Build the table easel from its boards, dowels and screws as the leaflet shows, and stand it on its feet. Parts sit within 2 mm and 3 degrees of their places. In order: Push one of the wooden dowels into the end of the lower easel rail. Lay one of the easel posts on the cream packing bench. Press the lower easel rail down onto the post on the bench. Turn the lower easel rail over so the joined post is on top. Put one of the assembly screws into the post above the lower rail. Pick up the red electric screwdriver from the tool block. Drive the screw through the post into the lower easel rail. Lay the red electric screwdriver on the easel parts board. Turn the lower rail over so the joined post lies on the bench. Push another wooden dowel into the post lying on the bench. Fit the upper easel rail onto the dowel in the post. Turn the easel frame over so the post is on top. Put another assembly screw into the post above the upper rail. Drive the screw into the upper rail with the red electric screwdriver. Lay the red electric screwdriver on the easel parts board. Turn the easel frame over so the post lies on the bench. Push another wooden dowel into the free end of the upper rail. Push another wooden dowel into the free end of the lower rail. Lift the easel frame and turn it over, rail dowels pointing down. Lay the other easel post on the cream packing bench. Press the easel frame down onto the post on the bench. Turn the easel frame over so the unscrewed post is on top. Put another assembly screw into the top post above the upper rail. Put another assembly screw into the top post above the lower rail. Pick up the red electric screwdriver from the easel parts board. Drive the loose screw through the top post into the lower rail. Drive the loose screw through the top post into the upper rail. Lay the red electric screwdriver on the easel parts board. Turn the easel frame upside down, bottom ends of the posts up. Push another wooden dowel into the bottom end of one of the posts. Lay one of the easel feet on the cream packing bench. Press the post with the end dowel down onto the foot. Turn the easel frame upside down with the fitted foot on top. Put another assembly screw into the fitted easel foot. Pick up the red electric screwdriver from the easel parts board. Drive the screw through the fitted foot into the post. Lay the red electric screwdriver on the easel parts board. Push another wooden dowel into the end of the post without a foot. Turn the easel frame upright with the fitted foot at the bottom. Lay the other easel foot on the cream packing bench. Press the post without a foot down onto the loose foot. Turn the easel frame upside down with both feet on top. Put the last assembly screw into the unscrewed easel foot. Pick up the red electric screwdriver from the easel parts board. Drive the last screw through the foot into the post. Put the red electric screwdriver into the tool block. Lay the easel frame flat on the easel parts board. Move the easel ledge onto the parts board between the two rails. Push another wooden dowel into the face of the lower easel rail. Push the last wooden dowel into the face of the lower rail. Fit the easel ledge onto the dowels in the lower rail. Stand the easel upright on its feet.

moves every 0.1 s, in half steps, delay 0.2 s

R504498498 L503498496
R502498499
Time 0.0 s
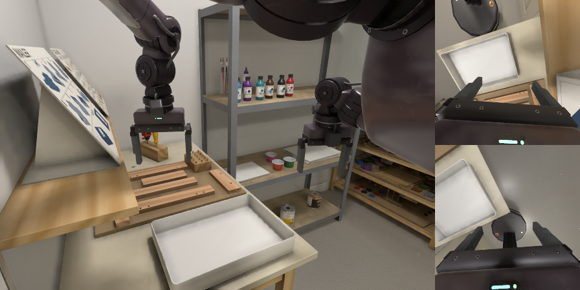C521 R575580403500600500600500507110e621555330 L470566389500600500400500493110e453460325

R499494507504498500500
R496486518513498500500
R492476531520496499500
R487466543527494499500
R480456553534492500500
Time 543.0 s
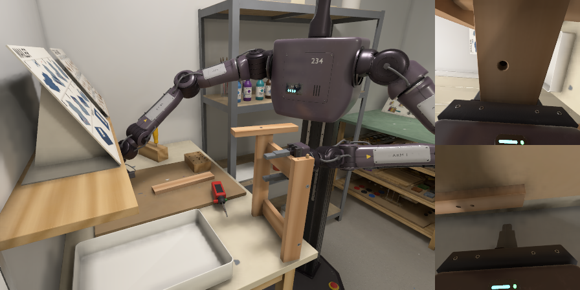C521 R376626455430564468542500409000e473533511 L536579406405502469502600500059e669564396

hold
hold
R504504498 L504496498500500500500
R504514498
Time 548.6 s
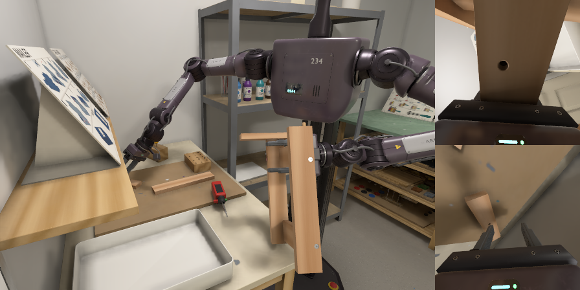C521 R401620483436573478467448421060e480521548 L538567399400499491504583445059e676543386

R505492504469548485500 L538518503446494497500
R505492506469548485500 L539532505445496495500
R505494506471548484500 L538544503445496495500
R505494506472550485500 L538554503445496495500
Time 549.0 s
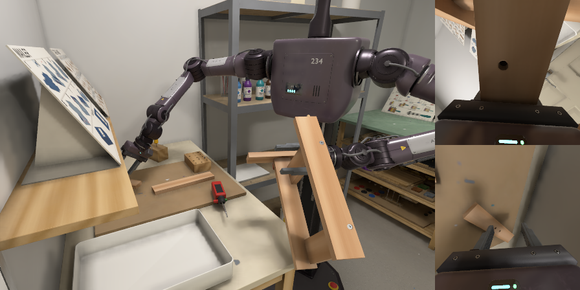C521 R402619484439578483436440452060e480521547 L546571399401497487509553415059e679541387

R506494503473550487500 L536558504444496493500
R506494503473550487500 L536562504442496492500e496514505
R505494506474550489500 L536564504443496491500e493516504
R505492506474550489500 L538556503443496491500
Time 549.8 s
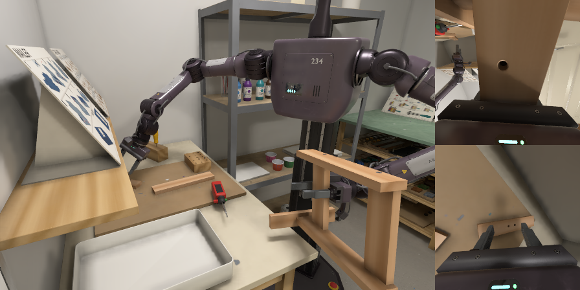C521 R403618486446584495420452537060e479521545 L561596400401495484517469407059e680547391

R505496506477552494500 L537504501442496488500
R504494507477554494500 L536504504442496488500
R505494506477554494500 L536508504443496489500
R505494506478554496500 L536516504444496489500
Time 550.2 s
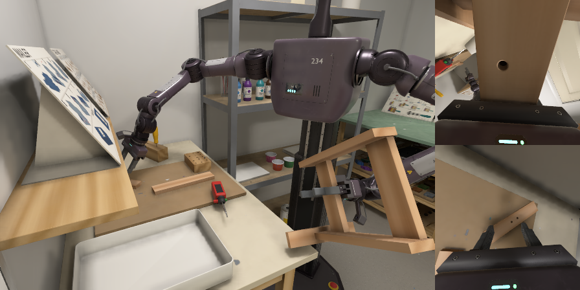C521 R404617487450586500441466573060e478522543 L569597401402496482516431430059e682544392

R505494506480554497500 L536524504443496487500
R505492506480554497500 L536538504442496485500
R505492504479554500500 L535548502445496486500
R505494504479556500500 L533552503452498487500
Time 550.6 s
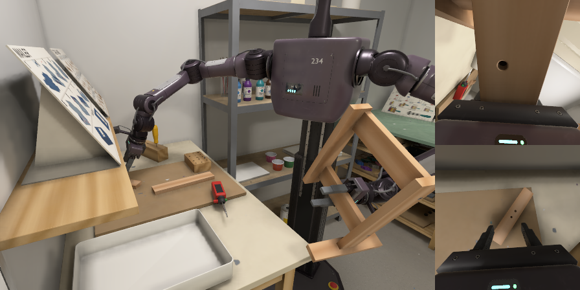C521 R405616488454589506475481595060e477523540 L577604402402497480510406467059e683545393

R505494506481554499500 L526546502461498486500
R505494506484548499500e492500481 L519532501472498490500
R505494504487542500500 L513518502483498493500
R504494503489530501500 L507508501
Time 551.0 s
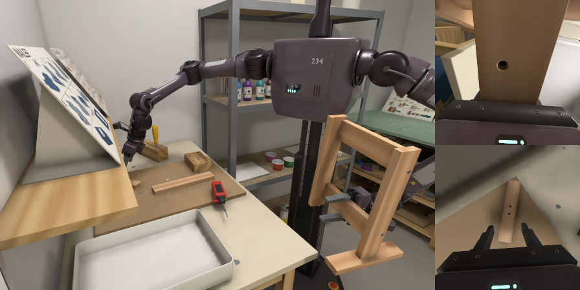C521 R405615489458590511515495599060e476524537 L582614402402498479503400497059e682550396

R504498503494518501500
R502498504497508499500
hold
hold
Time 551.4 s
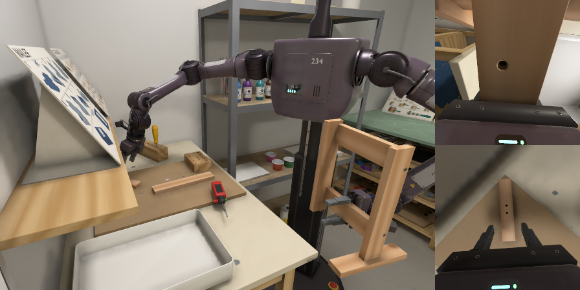C521 R406614489460591513531500595060e475524536 L583615402402498478502400499059e681551396

L501496502496500497500
R503498501
hold
hold
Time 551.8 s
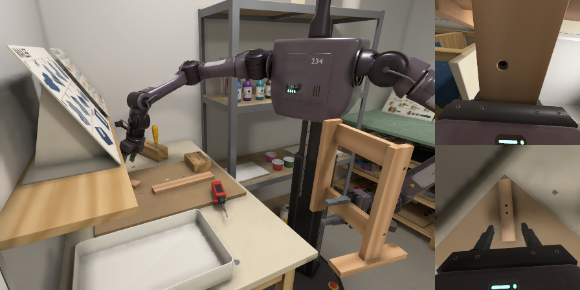C521 R406614489460591513530500595060e475524536 L583615402402499478501400500059e681551396

hold
L503498501
L504498498
hold
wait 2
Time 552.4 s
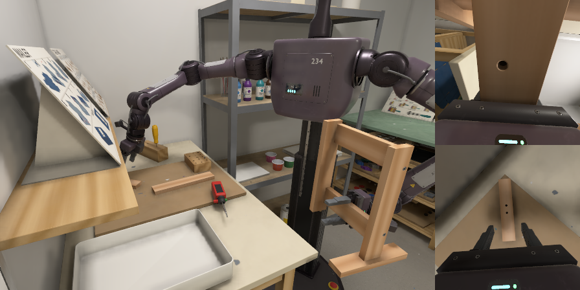C521 R406614489460591513530500595060e475524536 L583615402402498478502400500059e681551396

R501506502
R501516502
R499532503
R496546502
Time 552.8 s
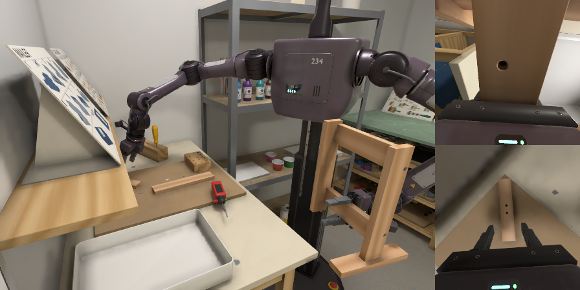C521 R406615489460591513530500595060e475525536 L583615402402498478502400500059e681551396

R496556502
R495558503499500503500
R491552505
R491540505
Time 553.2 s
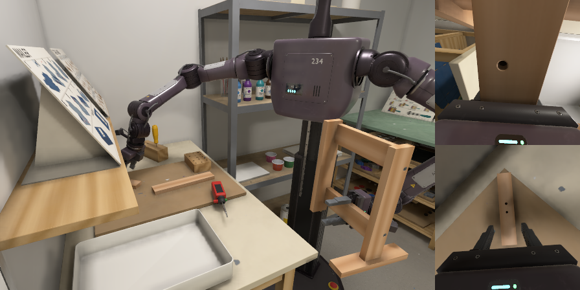C521 R404626490460591513531500595060e475530532 L583615402402498478502400500059e682551396

R491530505
R489524506500500500500
R493516504
R497510504
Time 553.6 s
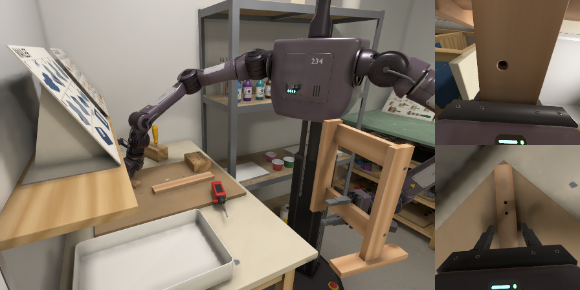C521 R402636490459591513531500595060e475534527 L583615402402498478502400500059e682551396

hold
hold
R501498502500500500460
R501498502500500500460
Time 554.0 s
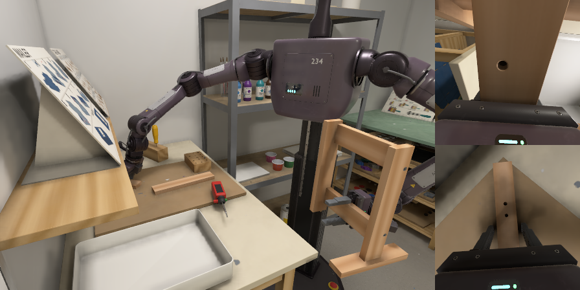C521 R401638491460591513531500595060e475535526 L583615402402498478502400500059e682551396

R503498501500500500460
hold
R503498501500500500460
R501498502498500501460
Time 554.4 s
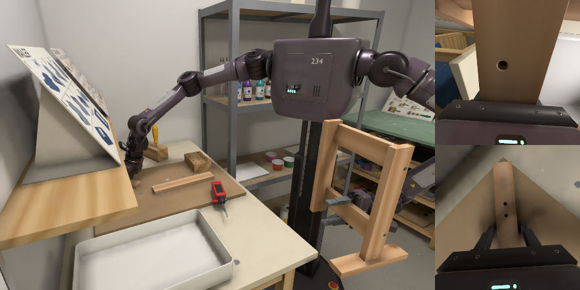C521 R401638491460591513530500595044e475535526 L583615402402498478502400500059e682551396

R501498502498500501490
R501498502500500500490
R501498502500500500490
hold
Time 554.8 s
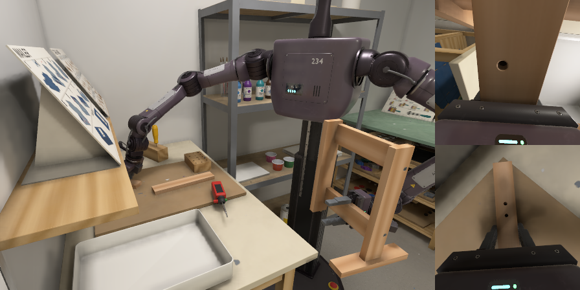C521 R401638491460591513530500595043e475535526 L583615402402498478502400500059e682551396

hold
R503498501
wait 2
R503492501
R503484501
R501470502
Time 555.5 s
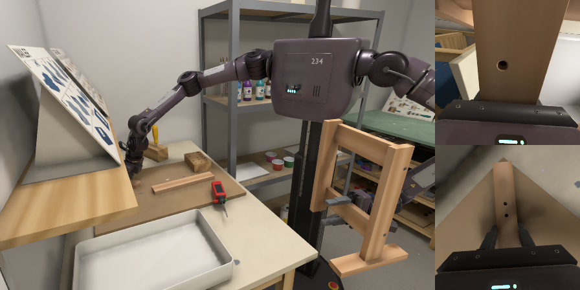C521 R401638491460591513530500595043e475534527 L583615402402498478502400500059e681551396

R503462501e497480506
R503458501
R501458502
R503468501
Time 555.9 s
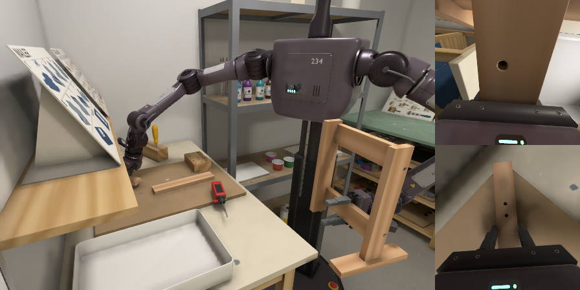C521 R401632490460591512530501595043e475530529 L583615402402498478502400500059e681551396

R504480503
R502490499
hold
hold
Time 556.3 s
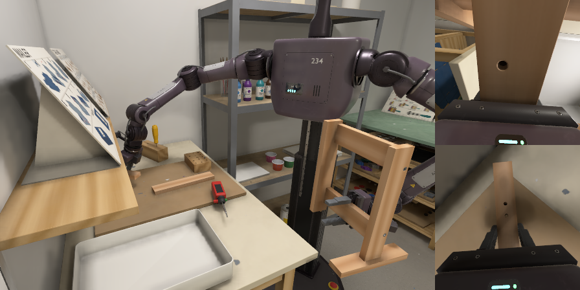C521 R401626491460591512530500595043e475529531 L583615402402498478502400500059e681551396

hold
R503498501501500502500
L501498502
L499498503 B499502499
L497496504 B499503498
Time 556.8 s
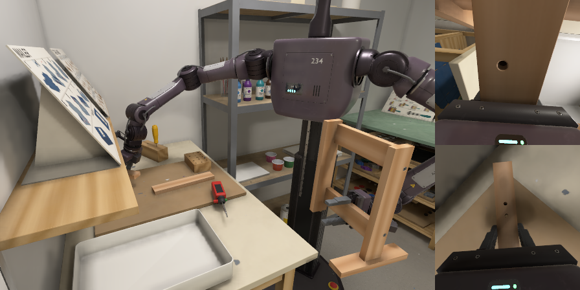C521 R401626491459591513530500595043e475529531 L583615402402498478502400500059e681551396

L497496504e493504495 B498504497
L496498502499498498500 B498505497
L495498503 B498506497
L494496505 B497507496
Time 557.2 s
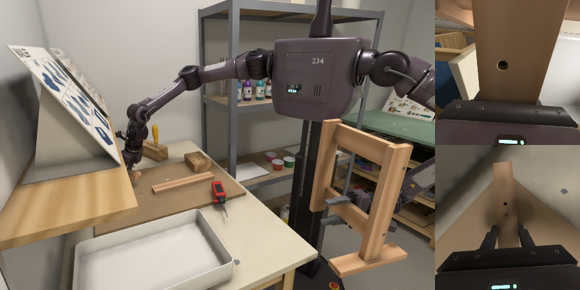C521 R402626491460591513531500595043e477529531 L583615402402498479502400500059e681552395

L491496505497498499500 B497508496
L489496506 B497508495
L490498507498498496500 B496509495
L488498507 B496510494
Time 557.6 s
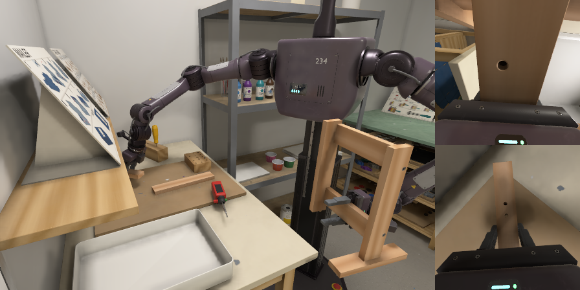C521 R405626493460590513532500595043e481529532 L583615402402498478502400501059e683554393

L489496506499498498500 B496511494
L487496505 B495512493
R503496501 L486498507499496498500 B495512493
L486496507499496498500 B495513493
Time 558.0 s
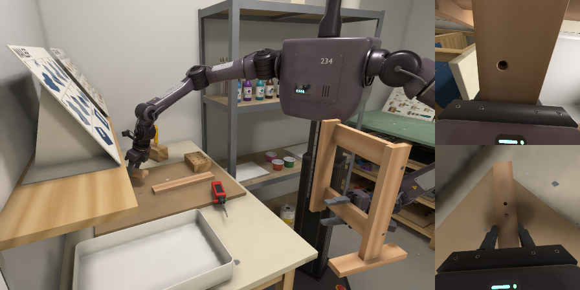C521 R410626495460591514534500594043e486529532 L582615402402499479501400501059e685555390

L484496508499496498500 B495513493
L482496509 B494514492
L484498508499498498500 B494514491
L484496508499496498500 B494515491
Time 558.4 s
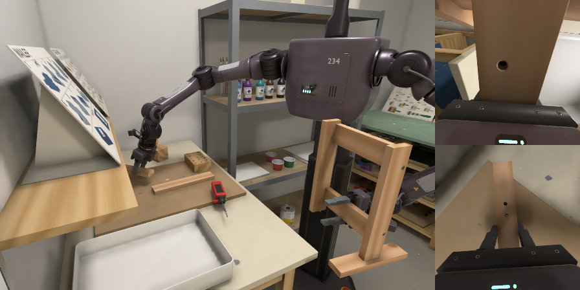C521 R416626497460590515536500593043e493529533 L582615402402499478501400501059e687558388

L482496509 B494515492
L482498509499498498500 B494515492
L481498508497496499500 B494515491
L480498508 B494516490
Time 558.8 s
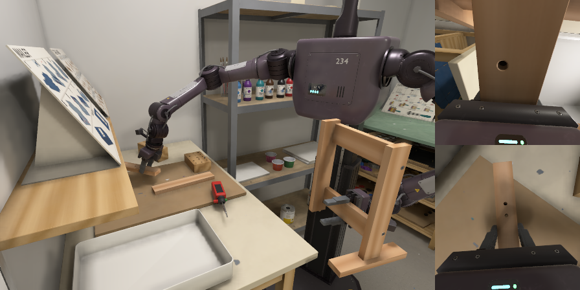C521 R423626500461591516538500592043e501529534 L582615402402499479501400501059e689561384

L481496510499496498500 B494516491
L482496509 B494516491
L482496509500496500500 B494516491
L481496508 B494515491
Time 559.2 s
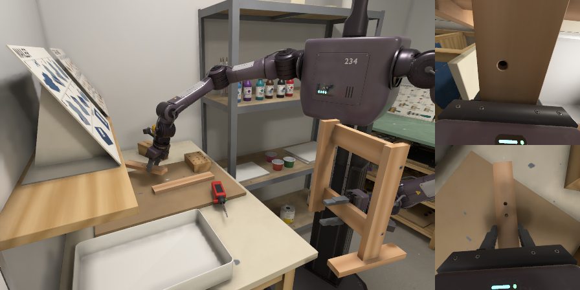C521 R431626502461591517541500591043e510529534 L582615402402499478501400501059e691565382

L482498509499498498500 B494515491
L482498509498496496500 B494515491
L482496509499496498500 B494515492
L484496508e480514506 B494514492
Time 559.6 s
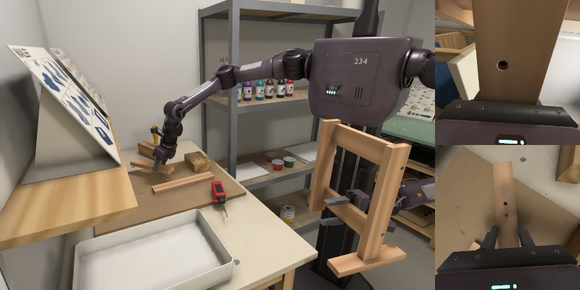C521 R438626505462591518544500590043e518529534 L582615402402499479501400501059e692569379

L483496507499498498500e480514504 B494514492
L483496507498496496500 B494514492
L486496507 B495513493
L488496507499498498500 B495512493
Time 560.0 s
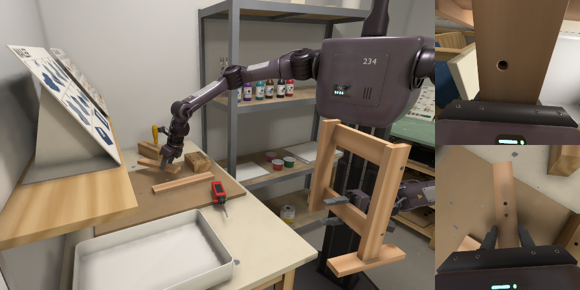C521 R445626507462591519546500589043e526529534 L582615402402499479501400501059e692572376

L486496507500498500500 B496512493
L486498507499498498500 B496511493
L488498504499498498500 B496510494
L491496505499496498500 B496510495
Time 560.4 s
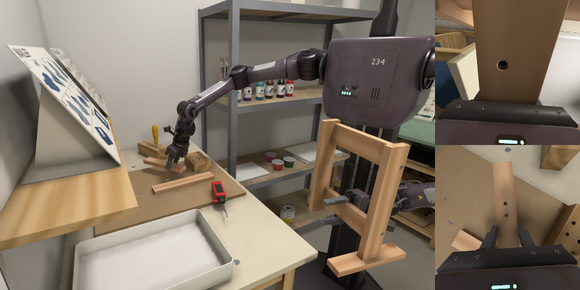C521 R451626508463591520548500588043e532529534 L582615402402498479501400501059e693574375

L491496505 B496509495
L491496505 B497508495
L493496504 B497507496
L495498503499498498500 B498506497
